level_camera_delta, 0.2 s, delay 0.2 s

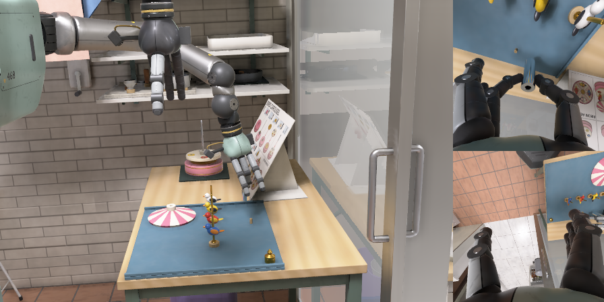R -125 148 915, 0 100 0, 4 0 100, 126, tips 0 -75 145, 23 74 147, 0 74 147, -23 74 147. L 34 467 1337, 21 98 1, -27 5 96, 16, tips 0 18 144, 23 -79 145, 0 -15 146, -23 -81 144. Base. Camera 591, -1 27 96, 100 4 0

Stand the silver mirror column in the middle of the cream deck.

R499500501500500500500 L467460605500508501485t500491497i500500500m500514494r500503501
